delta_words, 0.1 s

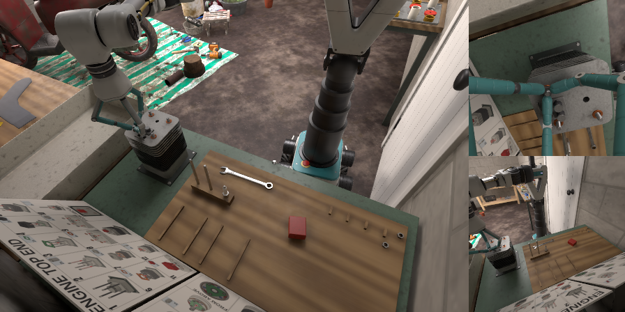R -314 513 509, 0 100 0, 97 0 25, 10, tips 0 -10 167, 10 6 168, -10 6 168. Base. Camera 662, -6 78 62, 100 7 0

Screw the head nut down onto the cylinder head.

R away 1 cw 31 close 10t500503498i495497497m504498497 B500500500
